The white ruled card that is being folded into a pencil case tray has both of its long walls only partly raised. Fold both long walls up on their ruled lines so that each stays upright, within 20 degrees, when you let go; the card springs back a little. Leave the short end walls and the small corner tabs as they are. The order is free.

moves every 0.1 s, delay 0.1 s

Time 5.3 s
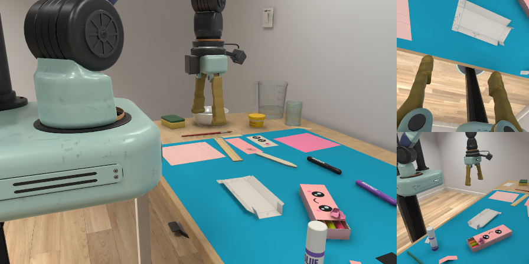C517 R505549428500600500536500407100e483464389

hold
R502501499500497500500
R504503499500492500500
R509506498500487500500
R514509498500483500500
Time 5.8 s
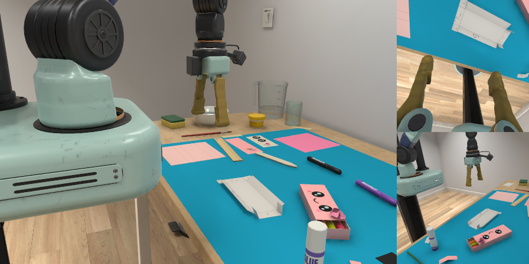C517 R506550427500600500544500410100e484465389

R517511497500481500500
R518512497500480500500
R517513497500480500500
R516514497500481499500
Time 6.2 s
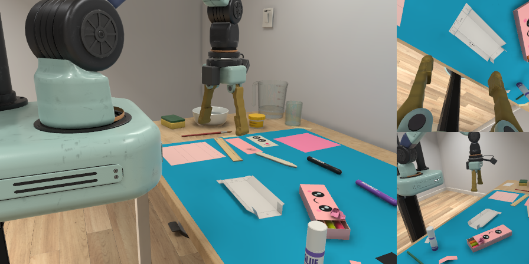C517 R513555426499600500567500426100e488468391

R516514497500481499500
R515515497500480499500
R515516497500480500500
R514517498500481500500
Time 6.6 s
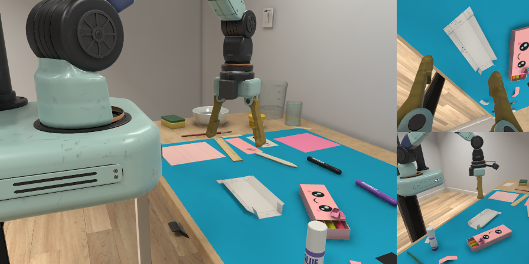C517 R520561425500600500586500449100e493473392

R512517498500481499500
R510518498501481499500
R510519498501481499500
R509520498500481500500
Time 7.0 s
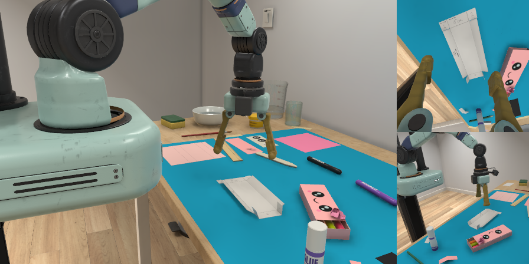C517 R525569424500600500597500475100e497479393

R507520499500480500500
R505520499500480499500
R504519499500481499500
R502517500500481500500
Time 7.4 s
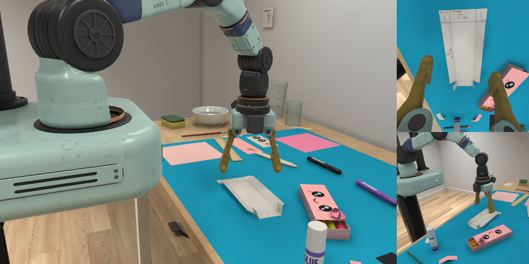C517 R528578424500600499600500504100e500486395

R501512500501483500500
R501508500501485500500
R500504499500490500500
hold
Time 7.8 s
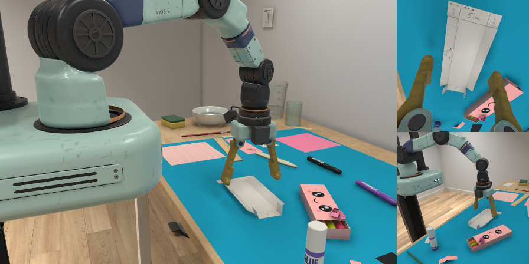C517 R528583424499600500596501528100e501491395

hold
R500501500
R500506500
R500512500500499500500
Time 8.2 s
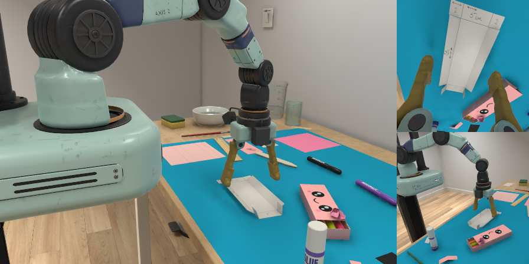C517 R528583424500600500596500529100e501491395

R500516500
R499516499500500500491
R499511500
R500506500501500499483
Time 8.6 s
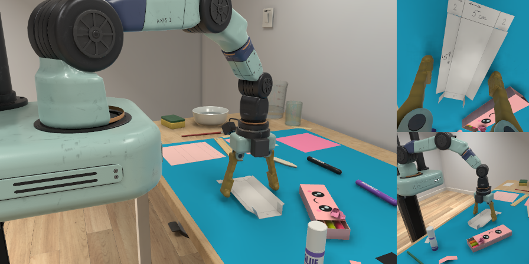C517 R528590423499600499595501530100e502496396

hold
R500500499500500500477
R500499500
R500499500500500500492
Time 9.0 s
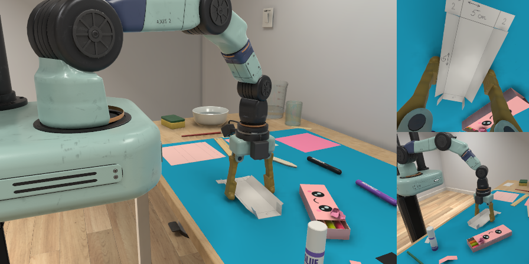C517 R528590423500600500595500530078e502497396

hold
R500501500500500500493
R500500500
hold
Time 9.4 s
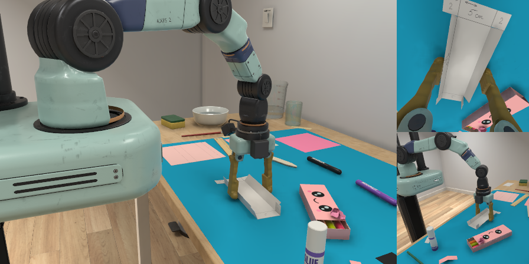C517 R528590423500600500595500530065e502496396

R500499500
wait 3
R500499500500500500494
R500499499500500500490
R500499499500500500490
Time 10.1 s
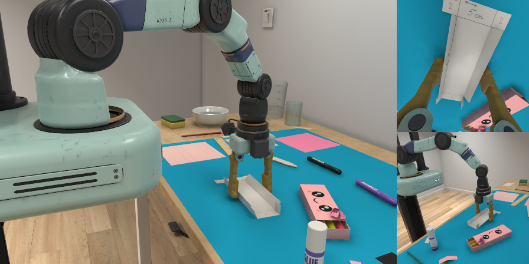C517 R528589424500600500595499530065e502496396

R500499500500500500490
hold
R500500500500500500495
hold
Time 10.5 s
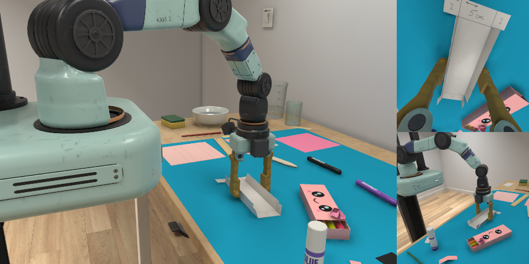C517 R528589424500600500595499530055e502496396

R500501500500500500497
hold
R500500500500500500497
hold
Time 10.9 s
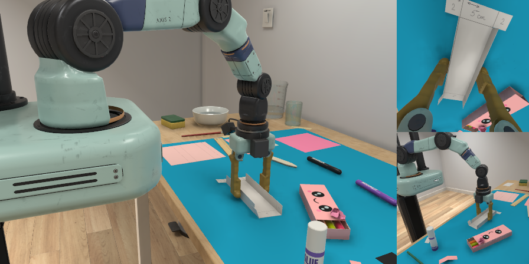C517 R528589424501600500595499530050e502496396

R500501500
hold
hold
hold
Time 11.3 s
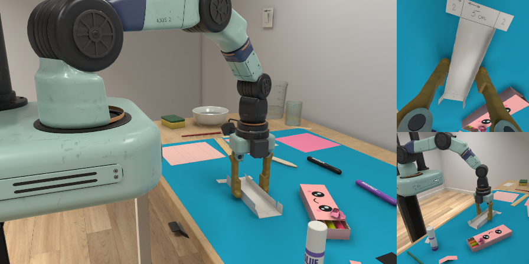C517 R528589424501600500595499530048e502496396

R500500499500500501514
hold
hold
hold
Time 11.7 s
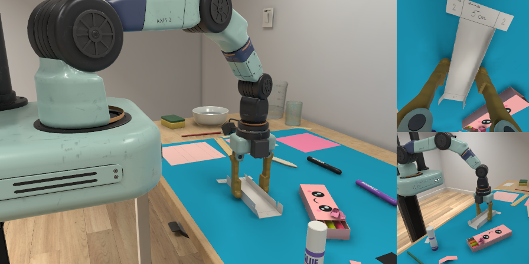C517 R528589423500600500595500530049e502496396

hold
hold
R500497500500500500518
R500493500
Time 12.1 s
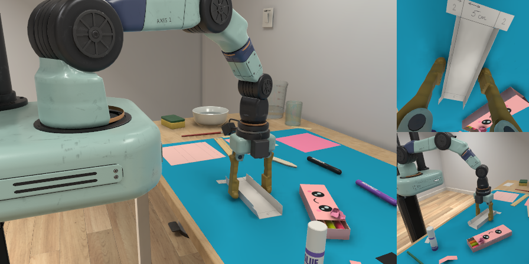C517 R528589423500600500595500530066e502496396

R500485500500500500524
R500475500
R500468500
R500463500
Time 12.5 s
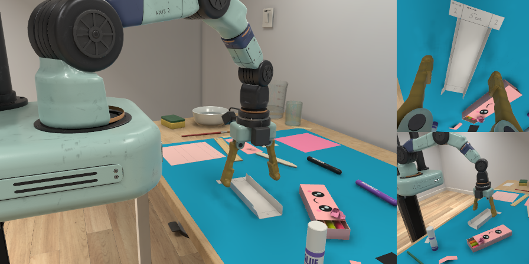C517 R528581424500600501595500530100e501491395

R500464500
R500469499
R500477500
R500485500499500500500
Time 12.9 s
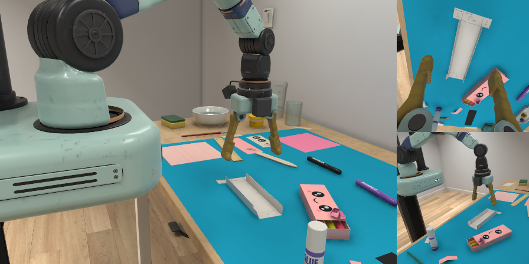C517 R528567423500600501595500530100e499481393

R500492500
hold
hold
hold
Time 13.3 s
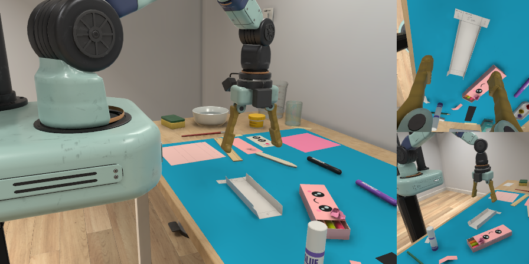C517 R528564424500600500595500530100e498479392

hold
hold
hold
hold
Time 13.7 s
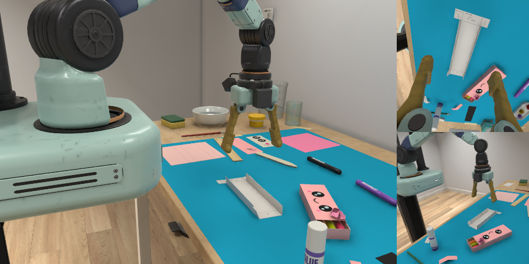C517 R528564423500600500595500530100e498479392

hold
hold
hold
hold
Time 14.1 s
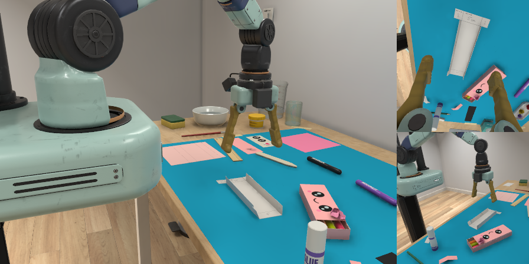C517 R528564424500600500595500530100e498479392

done
